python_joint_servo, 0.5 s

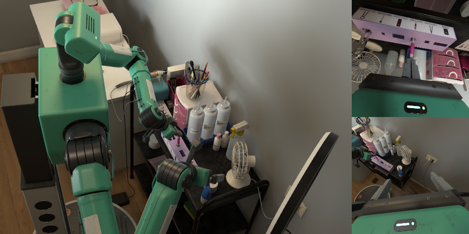R joints 7 63 27 143 -92 86 -8, 420 -318 461, 60 43 -67, 73 -63 25, 110. L joints 47 35 -88 127 6 -100 98, 465 116 140, 65 13 -75, -20 98 0, 1. Torso joints 766. Base. Camera 91 -1035 1527, 20 66 -73, 97 -21 8
right.servo_j([0.114, 1.091, 0.476, 2.501, -1.604, 1.494, -0.135])
right.gripper.move(0.110)
left.servo_j([0.813, 0.603, -1.544, 2.218, 0.104, -1.748, 1.706])
left.gripper.move(0.001)
torso.move(0.766)
base.move(0.000, 0.000, 0.000)

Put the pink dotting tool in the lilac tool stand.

right.servo_j([0.115, 1.092, 0.474, 2.500, -1.605, 1.493, -0.135])
left.servo_j([0.801, 0.601, -1.550, 2.198, 0.089, -1.729, 1.708])
left.gripper.move(0.000)
